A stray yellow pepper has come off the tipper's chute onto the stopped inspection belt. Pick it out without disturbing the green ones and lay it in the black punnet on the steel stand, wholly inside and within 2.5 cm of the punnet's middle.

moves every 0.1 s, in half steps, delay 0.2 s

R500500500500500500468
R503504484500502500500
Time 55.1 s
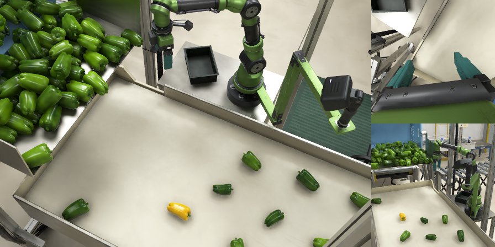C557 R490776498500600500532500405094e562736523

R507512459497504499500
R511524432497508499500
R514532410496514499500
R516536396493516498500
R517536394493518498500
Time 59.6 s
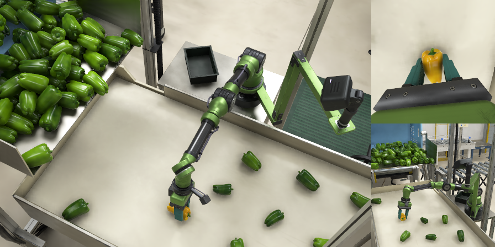C557 R508843378499597474459476412043e544791462

hold
R501496502
R500476511
R500452523
R504436545499502498500
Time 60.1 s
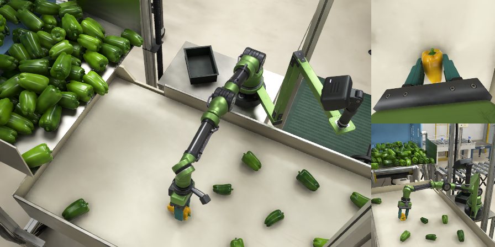C557 R508843379499597474459476412043e544790463

R507430567501504497500
R509436588502506499500
R513450600504508499500
R513464606505510496500
R514474608505512496500
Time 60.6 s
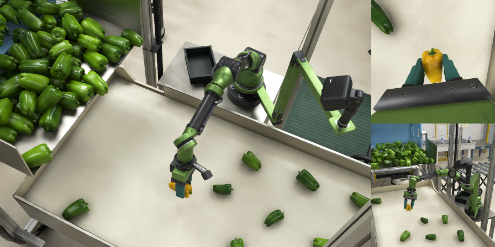C557 R509826395498597474456476414043e547765476

R514480608505512496500
R512484610505512496500
R512490610505514496500
R513492612505514496500
R513494612504514494500
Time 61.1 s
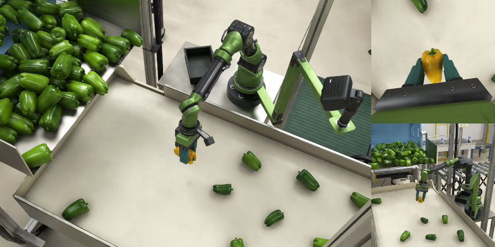C557 R513820424499597477446480418043e555745497

R513494612504514494500
R512496610507516495500
R512496610507516495500
R513494612507516495500
R513492612504516494500
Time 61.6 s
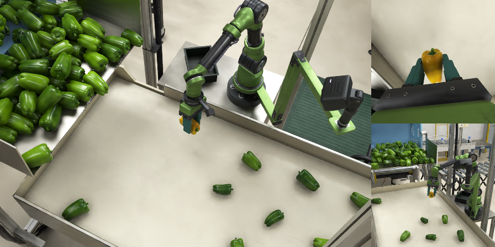C557 R517818454499598480434484426043e567736516

R513490612504516494500
R513490612507516495500
R513490612507514495500
R512490610507514495500
R511496611504516494500
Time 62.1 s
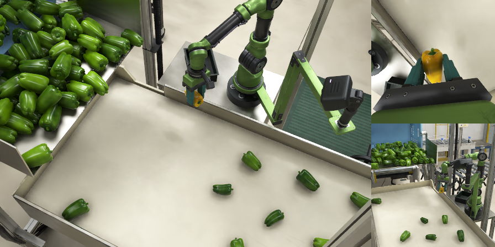C557 R521816484500599484424489436043e581735532

R511504613504516494500
R512514610505514496500
R512524609507512495500
R512534609507512495500
R513540606505514496500
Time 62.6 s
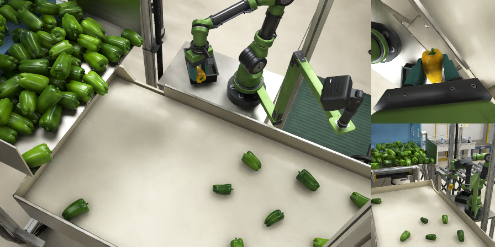C557 R524817513501599486416494447043e594737540

R512544602505512496500
R511548600505510496500
R511554600505510496500
R511558596503510497500
R511558588504506499500
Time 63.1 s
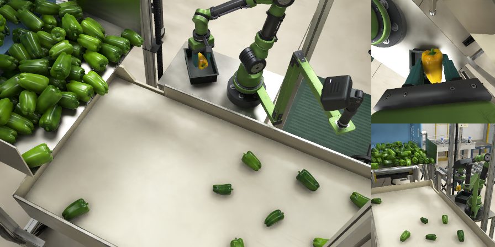C557 R528829540504599489410498456043e595737539

R508554576
R505544554
R503534533
R502518516
R500506506
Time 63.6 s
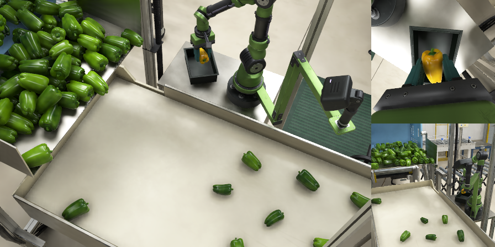C557 R530843558504599490409500459043e579735534

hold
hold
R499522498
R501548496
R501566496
